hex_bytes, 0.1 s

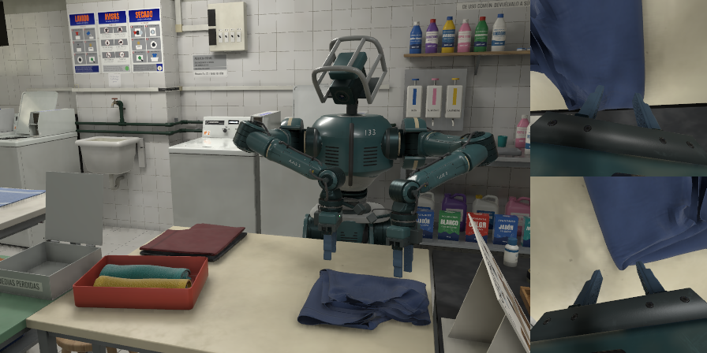R 174 492 1229, -2 100 -6, -32 -6 -95, 60. L 354 510 1139, -1 99 -13, 64 10 76, 52. Base. Camera 1397, 0 22 98, 100 2 0

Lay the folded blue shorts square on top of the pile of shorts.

80F80181B7F28028017397F084F7F07EF81472980A800800800
